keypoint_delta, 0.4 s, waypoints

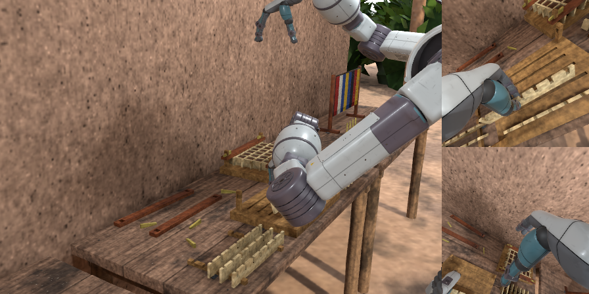R 197 134 1754, 0 100 0, -83 0 56, 119, tips 21 -14 152, 30 130 154, 6 130 155. L 241 648 1578, 23 96 -15, 81 -27 -53, 3, tips 21 -47 153, 30 -70 154, 6 -71 154. Base. Camera 754, 0 30 95, 100 0 0

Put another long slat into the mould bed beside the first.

R500500500 L525515535502499499509497494t501490496i500507498m500503499 B500500500
